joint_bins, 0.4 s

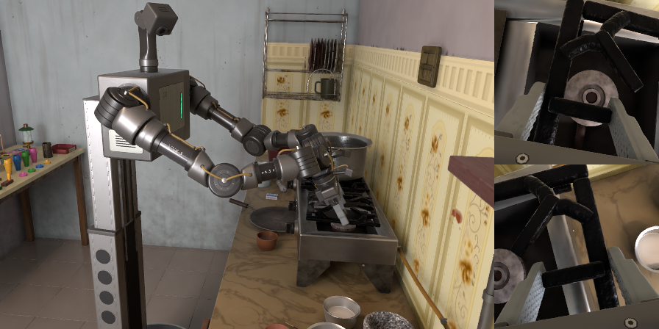R joints 56 1 -23 58 -56 -75 -107, 749 -108 1075, 50 2 -87, 6 -100 1, 63. L joints 57 -4 -30 56 -48 -80 -101, 739 56 1076, 50 5 -87, 7 -100 -2, 64. Torso joints 912. Base. Camera 707 -1350 1611, -21 93 -30, 97 22 2

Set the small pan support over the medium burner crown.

128 129 128 128 128 129 128 124 129 128 127 126 129 129 127 124 128 128 128 145
